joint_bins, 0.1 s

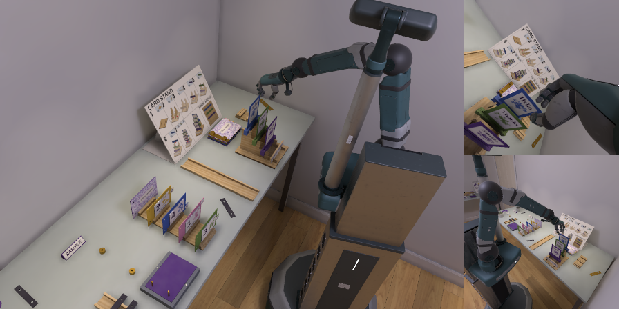R joints -60 11 114 12 -20, 331 472 329, 25 2 -97, 25 97 8, 24, tips 15 28 124, 21 67 125, 4 67 125. Torso joints 687. Base. Camera -1049 382 1279, 71 11 -69, 22 -97 7

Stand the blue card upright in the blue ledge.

128 128 128 128 128 63 128 128 128 128 128 128 128 128 128 128 128 128 128
